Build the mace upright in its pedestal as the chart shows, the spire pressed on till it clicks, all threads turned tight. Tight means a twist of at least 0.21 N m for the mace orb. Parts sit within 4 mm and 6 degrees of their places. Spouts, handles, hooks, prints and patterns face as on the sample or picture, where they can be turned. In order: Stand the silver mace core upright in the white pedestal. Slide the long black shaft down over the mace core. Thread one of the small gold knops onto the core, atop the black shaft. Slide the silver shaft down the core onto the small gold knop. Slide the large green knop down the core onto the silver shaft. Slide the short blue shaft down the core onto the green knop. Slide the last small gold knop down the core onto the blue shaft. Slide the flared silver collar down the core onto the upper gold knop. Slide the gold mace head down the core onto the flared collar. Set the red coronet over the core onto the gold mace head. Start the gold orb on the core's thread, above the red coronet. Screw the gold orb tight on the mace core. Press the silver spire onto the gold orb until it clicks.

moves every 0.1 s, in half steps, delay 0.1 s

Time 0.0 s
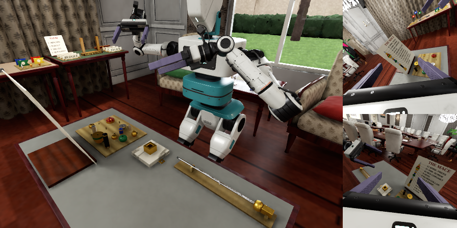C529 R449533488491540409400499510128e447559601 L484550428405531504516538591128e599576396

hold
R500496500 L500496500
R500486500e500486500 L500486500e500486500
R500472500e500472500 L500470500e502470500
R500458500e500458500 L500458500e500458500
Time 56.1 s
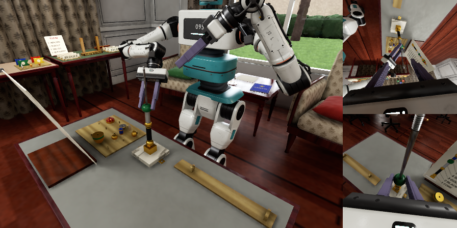C529 R474591424483576437403500525043e440549526 L510541415434569528461500408079e601553399

hold
hold
R501498510
R506496525
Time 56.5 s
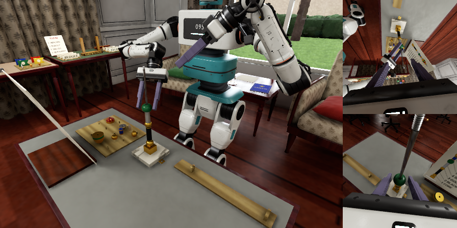C529 R474591424483576437403500525059e440549526 L510541415434569528461500408079e601553399

R507498549500502500500
R505504573500504500500
R486520579500508500500
R457544565500514500500
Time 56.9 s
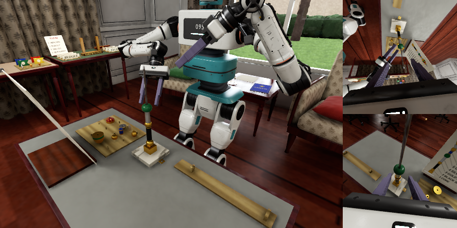C529 R475591436482575436404500527059e437550533 L510541415434569528461500408079e601553399

R438560552502520500500
R433566545502522498500
R431566545500520500500
R431566545500520500500
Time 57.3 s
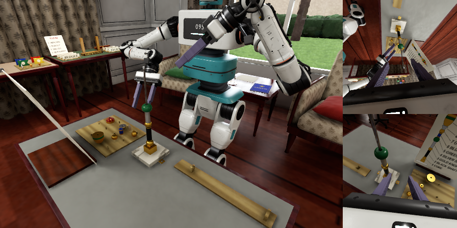C529 R462604448474576440409501541059e436553548 L510541415434569528461500408079e601553399

R431566545502522500500
R431566543502520500500
R431566545500520500500
R431566545500522500500
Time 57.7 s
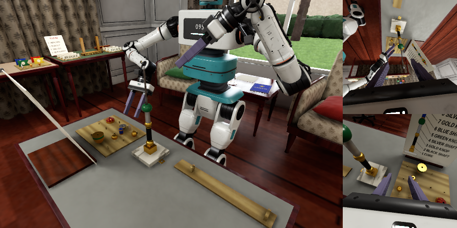C529 R447618458465576445416500554059e437555560 L510541415434569528461500408079e601553399

R433566543502520500500
R437566540502518500500
R450562529500514500500
R471550512500508500500
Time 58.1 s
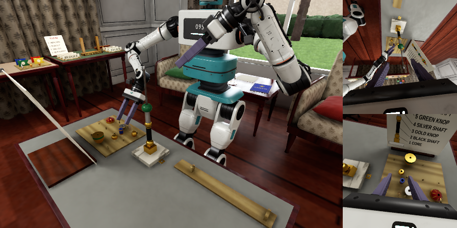C529 R433633467458577452425500566059e439557567 L510541415434569528461500408079e601553399

R488532501
hold
R498502500
hold
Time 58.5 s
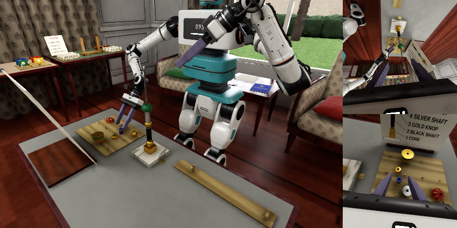C529 R430639467457577452426500567059e440559567 L510541415434569528461500408079e601553399

hold
R498512496
R496526494
R496532494
R496528496
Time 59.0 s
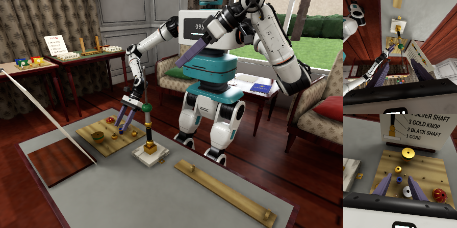C529 R429641467457577452426500567059e441560566 L510541415434569528461500408079e601553399

R498518498
hold
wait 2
R500498500500500500460
R500498500500500500460
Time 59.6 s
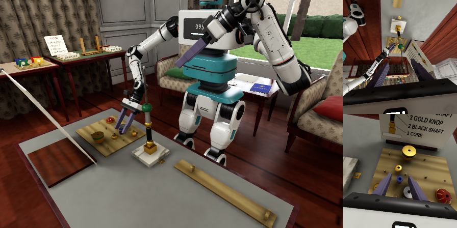C529 R429645466457577452426500567059e442562564 L510541415434569528461500408079e601553399

R498500500500500500460
hold
R500500500500500500460
R500500500500500500479
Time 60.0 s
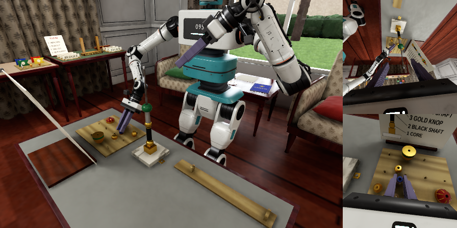C529 R429645466457577452426500567021e442562564 L510541415434569528461500408079e601553399

hold
hold
R502488500
R502468500
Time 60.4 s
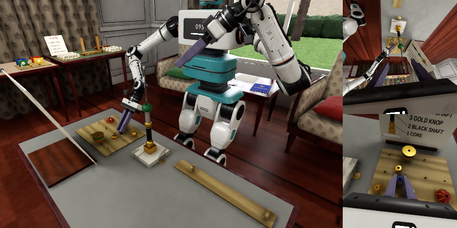C529 R429645466457577452426500567021e442562564 L510541415434569528461500408079e601553399

R502440496
R507412492500498500500
R515396485500494500500
R524394478500490500500
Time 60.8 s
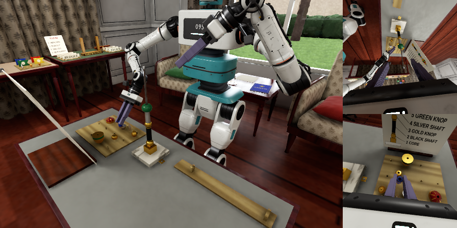C529 R430630465457576452425500566021e439557566 L510541415434569528461500408079e601553399

R530396470500486500500
R532398468500486500500
R534398466500486500500
R536398466500484500500
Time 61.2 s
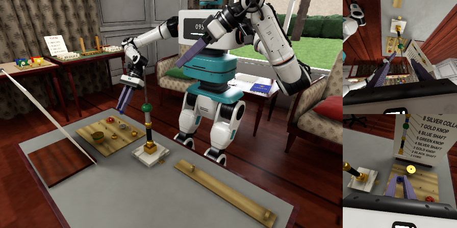C529 R437607459462576448419500559021e436549564 L510541415434569528461500408079e601553399

R536396466500484500500
R534398466500486500500
R534398466500486500500
R537398464500484500500
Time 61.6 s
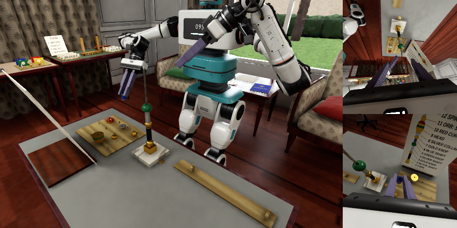C529 R444585452468576444413500549021e432542557 L510541415434569528461500408079e601553399

R536396466500484500500
R534396466498486500500
R534398466498486500500
R536398466500484500500
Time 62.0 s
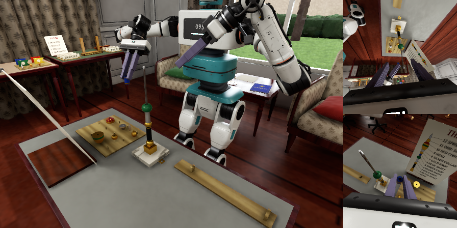C529 R452562444475576440408500539021e431533547 L510541415434569528461500408079e601553399

R539400465500484500500
R541402463500486500500
R549422453500488500500
R564454438498492500500
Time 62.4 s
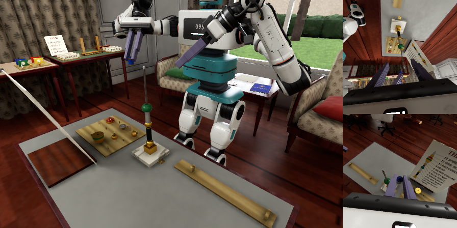C529 R461541436481577439404500528021e432522534 L510541415434569528461500408079e601553399

R564482438498496500500
R552500451
R530506472
R511504489
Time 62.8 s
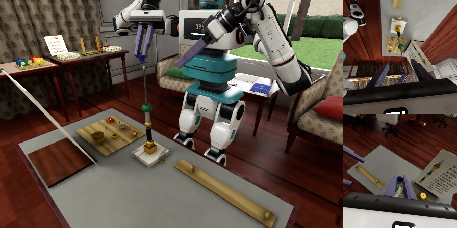C529 R473538425483577438403500526021e438517518 L510541415434569528461500408079e601553399

hold
hold
R500500500
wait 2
R500510500
